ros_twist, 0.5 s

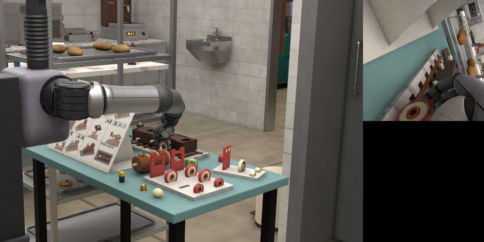R 605 90 53, 31 3 -95, -7 100 1, 29, tips 12 11 104, 12 66 105, 5 38 53, -8 36 46. Base. Camera -704 -1476 615, 65 73 -22, 75 -66 2

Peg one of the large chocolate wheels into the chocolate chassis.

twist: {linear: {x: 0.011, y: 0.000, z: 0.000}, angular: {x: 0.00, y: 0.00, z: 0.00}}
gripper: {position: 0.014}
thumb: {thumb_x: 0.000, thumb_y: 0.000, thumb_z: 0.000}
index: {index_x: 0.000, index_y: 0.000, index_z: 0.000}
middle: {middle_x: 0.000, middle_y: 0.000, middle_z: 0.000}
ring: {ring_x: 0.000, ring_y: 0.000, ring_z: 0.000}
cmd_vel: {linear: {x: 0.000, y: 0.000}, angular: {z: 0.000}}
